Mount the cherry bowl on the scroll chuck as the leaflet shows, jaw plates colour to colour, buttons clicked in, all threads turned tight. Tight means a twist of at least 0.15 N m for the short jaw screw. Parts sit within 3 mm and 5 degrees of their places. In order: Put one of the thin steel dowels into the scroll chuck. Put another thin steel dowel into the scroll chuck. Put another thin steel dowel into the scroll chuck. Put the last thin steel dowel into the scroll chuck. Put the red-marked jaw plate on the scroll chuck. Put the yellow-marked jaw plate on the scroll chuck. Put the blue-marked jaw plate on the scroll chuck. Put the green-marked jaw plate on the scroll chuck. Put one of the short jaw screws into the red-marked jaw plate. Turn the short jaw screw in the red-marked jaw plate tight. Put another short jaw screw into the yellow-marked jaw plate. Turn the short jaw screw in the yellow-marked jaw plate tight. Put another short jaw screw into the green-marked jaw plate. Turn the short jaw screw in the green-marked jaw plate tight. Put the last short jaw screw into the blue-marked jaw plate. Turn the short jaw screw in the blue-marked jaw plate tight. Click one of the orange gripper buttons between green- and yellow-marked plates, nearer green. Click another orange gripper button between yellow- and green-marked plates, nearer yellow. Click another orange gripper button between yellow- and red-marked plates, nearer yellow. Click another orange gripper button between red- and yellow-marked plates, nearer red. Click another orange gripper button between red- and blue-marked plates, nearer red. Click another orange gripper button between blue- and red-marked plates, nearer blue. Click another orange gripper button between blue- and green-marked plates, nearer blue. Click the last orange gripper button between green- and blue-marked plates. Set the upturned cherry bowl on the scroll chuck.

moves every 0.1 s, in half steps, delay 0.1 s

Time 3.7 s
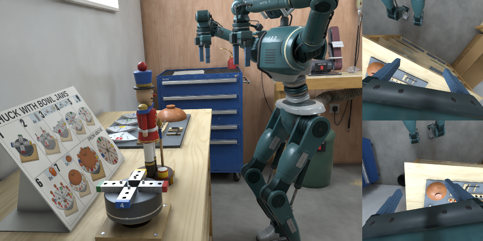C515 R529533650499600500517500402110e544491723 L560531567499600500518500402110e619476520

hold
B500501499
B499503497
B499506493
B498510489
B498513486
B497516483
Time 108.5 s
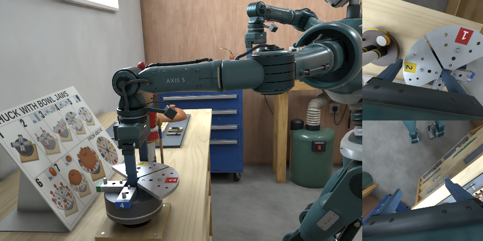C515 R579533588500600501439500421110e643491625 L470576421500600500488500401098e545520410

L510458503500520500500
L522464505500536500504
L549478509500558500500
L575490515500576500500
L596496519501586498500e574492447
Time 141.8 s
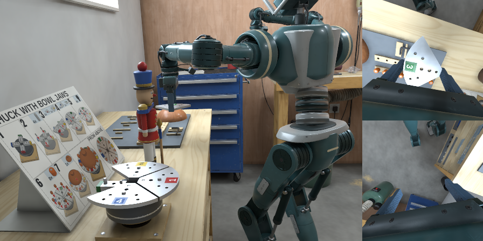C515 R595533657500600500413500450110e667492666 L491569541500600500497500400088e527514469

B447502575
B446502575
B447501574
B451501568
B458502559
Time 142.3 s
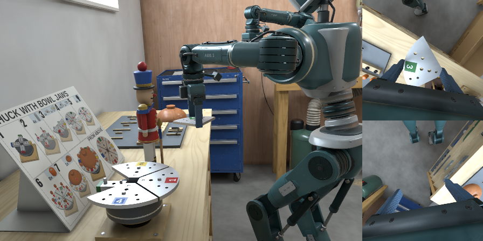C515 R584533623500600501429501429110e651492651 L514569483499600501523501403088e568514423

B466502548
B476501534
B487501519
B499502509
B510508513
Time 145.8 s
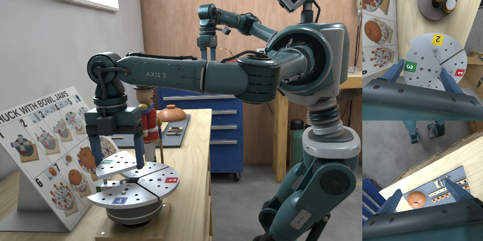C515 R528533580500600501462500407110e580492634 L458569412500600501598500482088e531524408

L475516493499492502500
L488514495499496502500
L496512499
hold
hold
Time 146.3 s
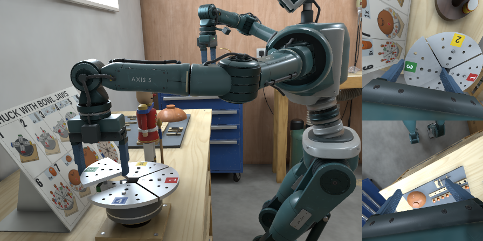C515 R528533580500600501462500407110e580492634 L453572411500600501599500488088e528524411

hold
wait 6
L501500498
L504500495
L505502494
L505502491
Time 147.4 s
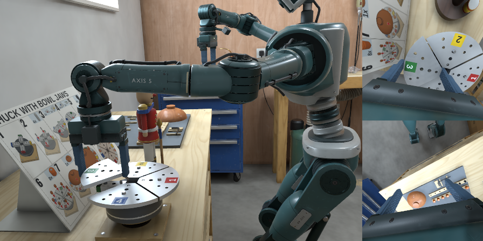C515 R528533580500600501462500407110e580492634 L453572410500600501599500488088e528524410

L505502491
L504500493500498500500
L503500497
hold
L500502500
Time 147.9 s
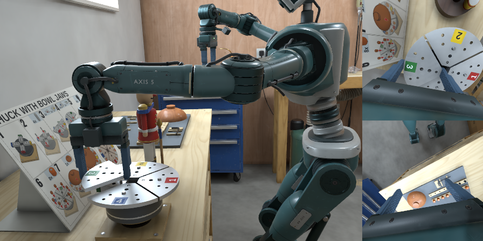C515 R528533580500600501462500407110e580492634 L454573409500600501599500488088e529524409

L500502500
L500506500
L502508501
L502512501
L500512500
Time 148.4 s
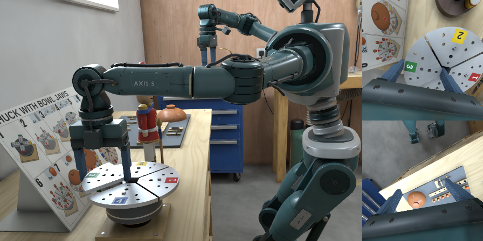C515 R528533580500600501462500407110e580492634 L454574409500600501599500488088e529524409

L500512500
L500510500
L500506500
hold
hold
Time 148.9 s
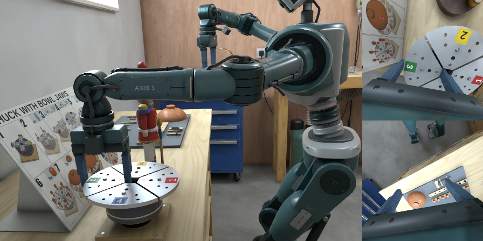C515 R528533581500600501462500407110e580492634 L454577409500600501599500488088e529525409

L500502500500500500510
hold
hold
hold
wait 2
L500484500
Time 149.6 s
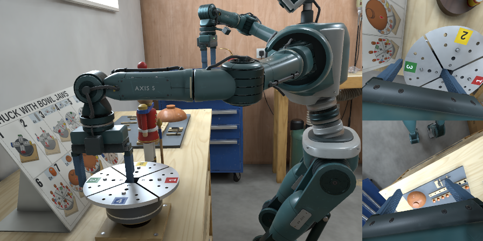C515 R528533580500600501462500407110e580492634 L454577409500600501599500488098e529525409

L502468501
L509460502
L520464504500502500460
L546478510500504500460
L573490515500504500460
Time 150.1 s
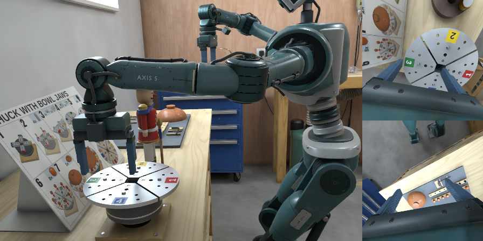C515 R528533581500600501462500407110e580492634 L459569410500600501599501487089e534523406

L593496519500504500460
L602498521501504498460
L608498523501504498460
L608498523501504498463
L608498523501506498500e594480474
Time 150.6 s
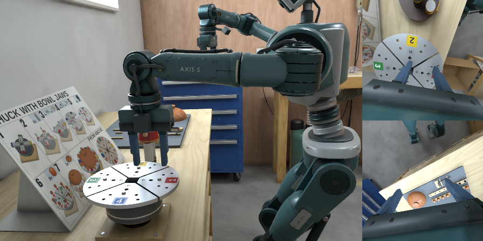C515 R528533580500600501462500407110e580492634 L487568416499600500599501483039e557517394

L609500522501506498500e593484481
L608500523503506500500e597488486
L608498523501504498500
L608498523501504498500
L605500524501504498500
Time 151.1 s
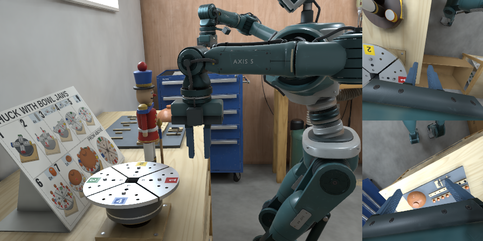C515 R528533580500600501462500407110e580491633 L512568421499600500598501479025e581513392

L603500522500506500500
L596500522e595498516
L574500517501504498500
L552500512
L533500507501502498500
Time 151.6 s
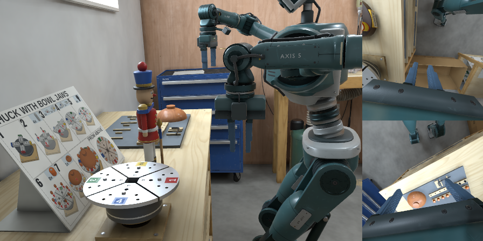C515 R528533580500600501462500407110e580492634 L533568426499600501597501475025e602512395

L520500504
hold
hold
hold
hold
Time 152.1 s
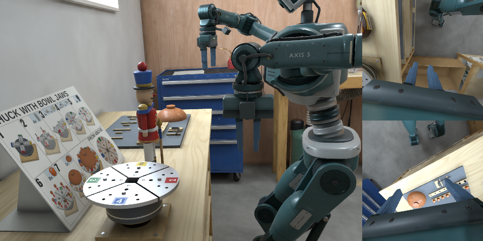C515 R528533580500600501462500407110e580492633 L536568426500600501597501475025e605512396

hold
B502497497
B506491492
B511484485
B515478480
B519472475
